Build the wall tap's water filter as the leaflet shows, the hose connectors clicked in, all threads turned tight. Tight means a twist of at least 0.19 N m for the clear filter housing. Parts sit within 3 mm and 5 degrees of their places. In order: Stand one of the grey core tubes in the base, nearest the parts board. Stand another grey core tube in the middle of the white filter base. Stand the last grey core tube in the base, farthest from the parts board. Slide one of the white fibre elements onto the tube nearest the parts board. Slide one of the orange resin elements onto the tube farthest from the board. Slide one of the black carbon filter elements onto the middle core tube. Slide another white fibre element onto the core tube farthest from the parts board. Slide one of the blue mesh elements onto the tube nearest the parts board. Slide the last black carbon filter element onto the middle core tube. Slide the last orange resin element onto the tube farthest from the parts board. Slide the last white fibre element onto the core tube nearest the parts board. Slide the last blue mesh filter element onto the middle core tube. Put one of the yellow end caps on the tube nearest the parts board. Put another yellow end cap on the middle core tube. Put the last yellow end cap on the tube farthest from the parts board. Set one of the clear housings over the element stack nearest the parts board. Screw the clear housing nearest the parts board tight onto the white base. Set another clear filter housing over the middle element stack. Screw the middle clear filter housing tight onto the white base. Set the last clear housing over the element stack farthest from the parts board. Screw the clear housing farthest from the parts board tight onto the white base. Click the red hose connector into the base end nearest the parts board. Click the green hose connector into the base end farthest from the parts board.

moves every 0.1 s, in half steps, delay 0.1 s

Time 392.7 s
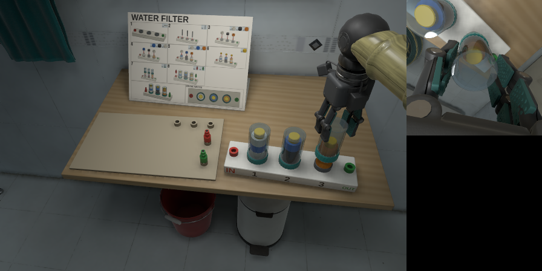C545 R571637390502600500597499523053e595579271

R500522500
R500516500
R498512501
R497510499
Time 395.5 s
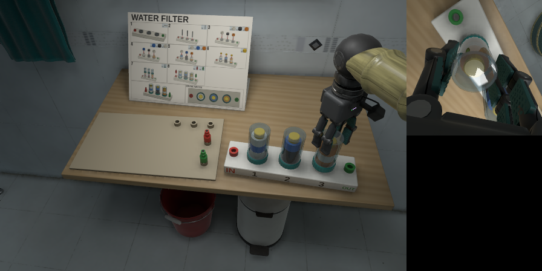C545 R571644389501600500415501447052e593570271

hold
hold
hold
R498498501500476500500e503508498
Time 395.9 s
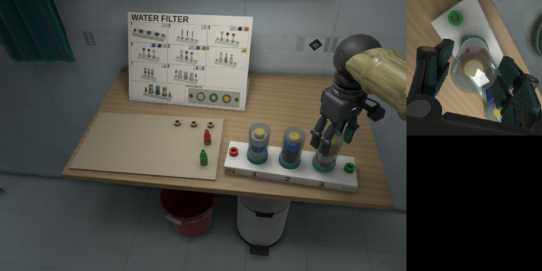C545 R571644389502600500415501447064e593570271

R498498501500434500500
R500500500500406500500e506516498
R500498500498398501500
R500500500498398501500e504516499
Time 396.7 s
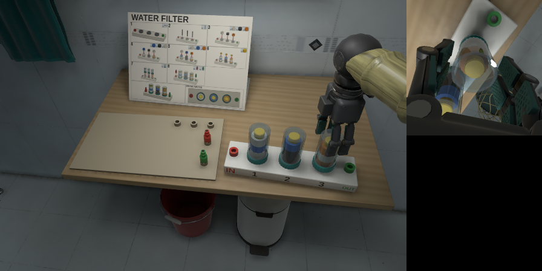C545 R571643390501600500528500404064e595576271

R498500501500398500500
R498500501498400501500e504516499
R499500498498400501500
R499500498498398501500
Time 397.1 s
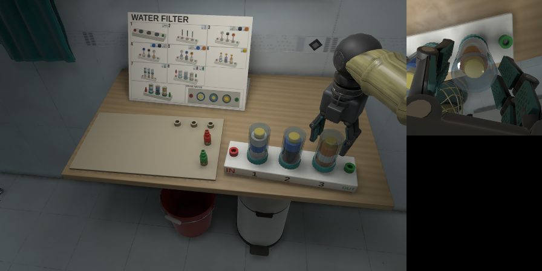C545 R571644390502600500588499452064e596579271

R497498499498398501500e503510501
R497498499497398499500
R500500500497398499500e503512501
R498498501498398501500
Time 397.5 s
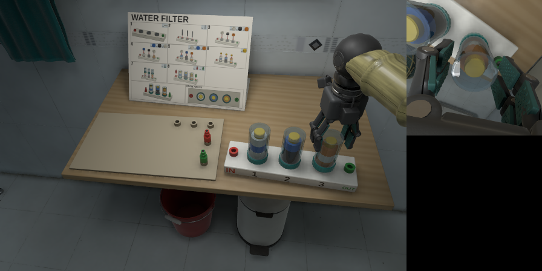C545 R571644389502600500596498528064e596581271

R497498499498398501500e503512498
R499498498498400501500
R499500498498398501500e503512498
R498498501498398501500
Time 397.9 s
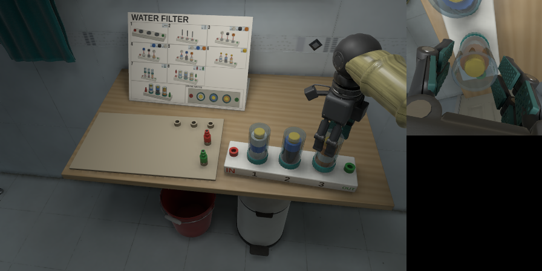C545 R571644389502600500549500587064e597583271

R500500500498398501500
R499500498498398501500e503512498
R499498498498398501500
R500500500498400501500
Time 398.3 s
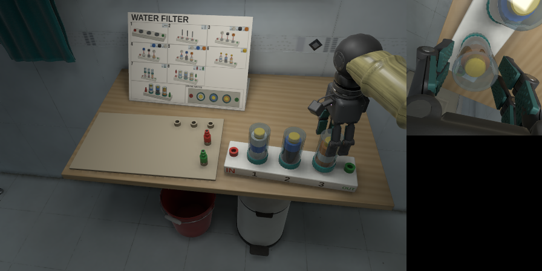C545 R571644389502600500473501596064e597585271

R500498500498398501500e502508499
R497498499498398501500
R499500498498398501500e502508499
R500498500498398501500e503514498
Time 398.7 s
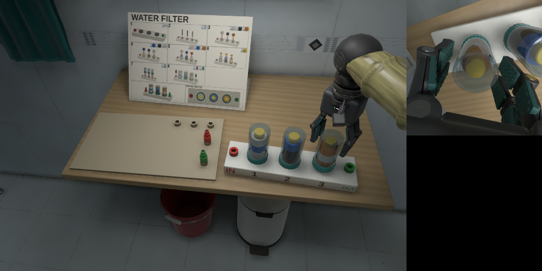C545 R571644389501600500413501549064e597586271

R500500500498408501500
R500500500500446500500
R498498501500482500500
hold
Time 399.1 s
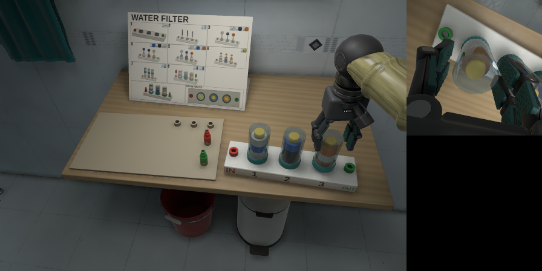C545 R571644389501600500400501499064e598587270

R498498501500500500486
hold
hold
hold
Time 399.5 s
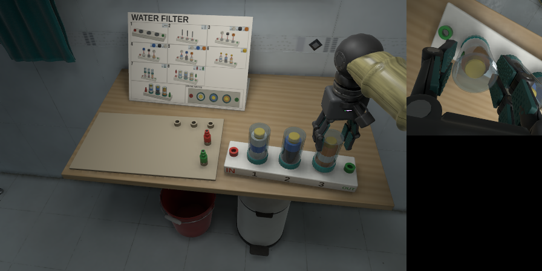C545 R571644389501600500400501497053e598587271

hold
R502500499501502497496
hold
hold
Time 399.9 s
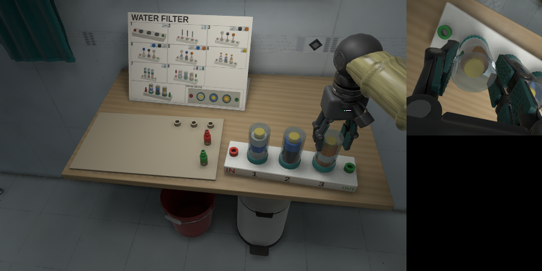C545 R571644389501600500400501498053e598587271

R503502501499516498500
R503504501501534497500
R503506501501562497500e500500500
R503506501501588497500
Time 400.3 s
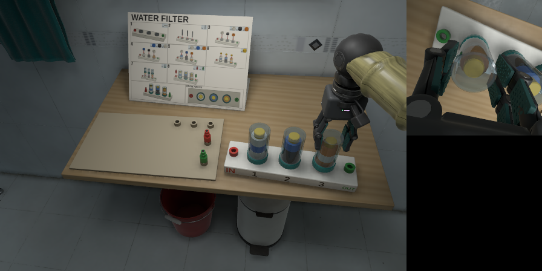C545 R571644389501600500403501524053e597587271

R503506501501598497500e499494498
R502506499502602496500
R502504499502602496500e501498497
R503504501501600497500
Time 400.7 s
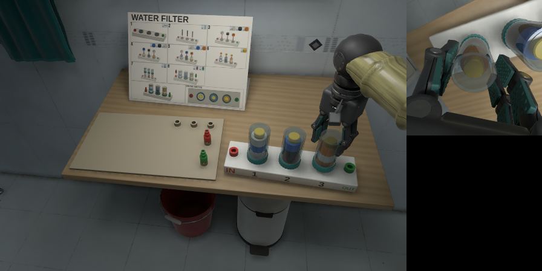C545 R570644389501600500445500584053e597585271

R503504501502602499500
R503504501502602499500e499494498
R502504499502600499500
R502504499503600498500e499494498
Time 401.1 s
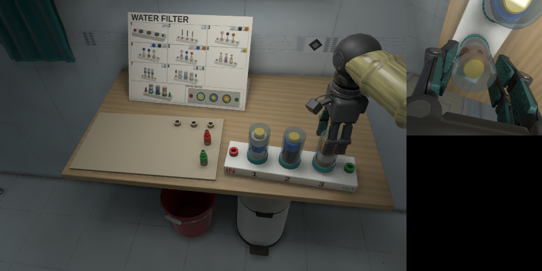C545 R571644390501600499518500598053e597583271

R502504499502602496500
R502504499502602496500e499494498
R502504499503602498500
R502504499503600498500e499494496
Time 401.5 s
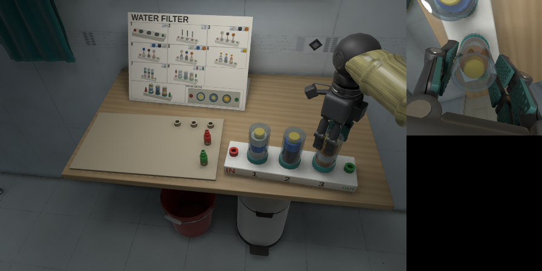C545 R571644390500600499581500558053e596581271

R500504500502600496500
R500502500501600494500e498494501
R500502500502602496500
R500502500502602496500
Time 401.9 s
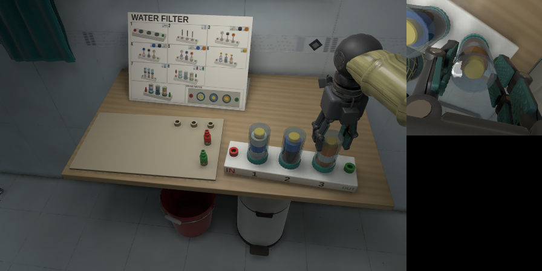C545 R571644390500600500599500486053e596580271

R499502498502600496500e497488499
R500502500501598497500
R500502500501600497500e496490505
R500502500501600497500
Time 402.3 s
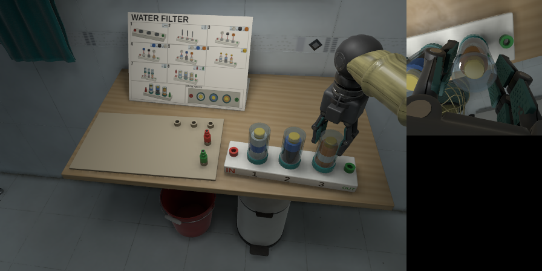C545 R571644390501600501562500421053e595577271

R498502501499600498500e495488503
R498502501501600497500
R498502501501598497500e497488502
R498502501501600497500
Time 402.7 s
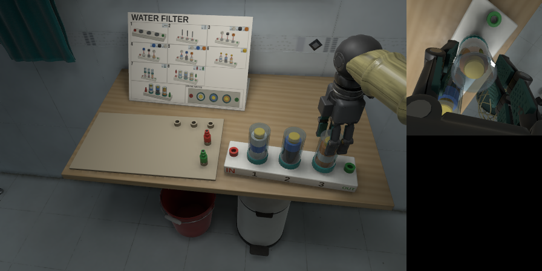C545 R571644389502600500490500400053e594575271

R498502501502600499500e497490499
R498502501502598499500
R498502501503598498500e496488501
R498502501503572498500
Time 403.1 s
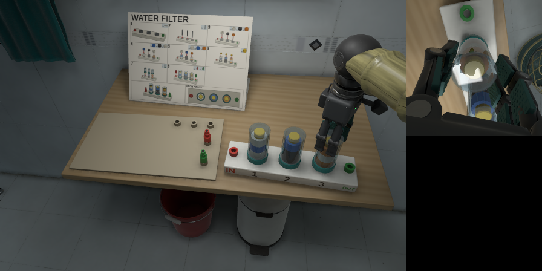C545 R571644389501600499431500428053e593572271

R498500501503532498500
hold
hold
R498500501501500497512
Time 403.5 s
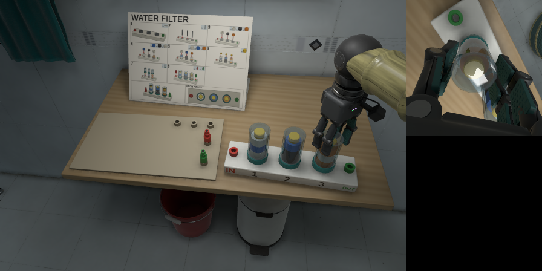C545 R571644389501600499416500446053e593571271

hold
hold
hold
R498498501502490499500
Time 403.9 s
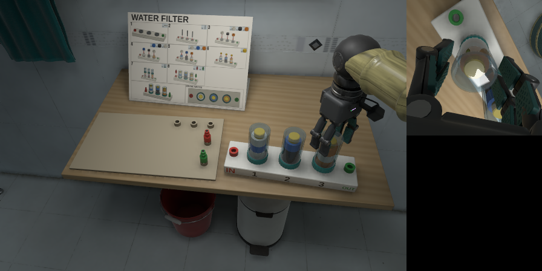C545 R571644389502600499416501446065e593571272

R498500501500452500500e503510498
R498500501498416501500
R500500500498400501500e506516498
R500498500498398501500
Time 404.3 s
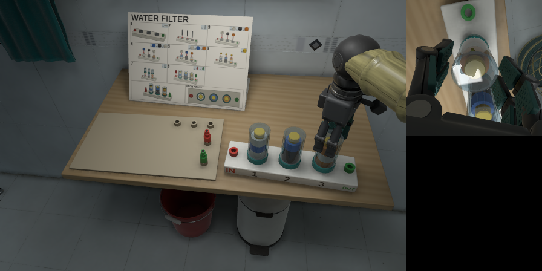C545 R571644390502600500447501415065e593572271

R498500501498398501500e504514499
R498498501498400501500
R498500501498400501500e504516499
R498498501498400501500
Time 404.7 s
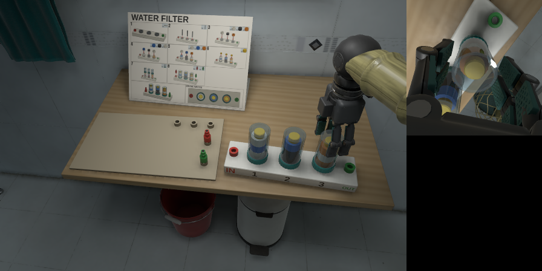C545 R571644390501600500531499405065e595576271

R499500498498398501500e504514499
R497498499500398500500
R497500499498400501500e503510498
R498498501498398501500
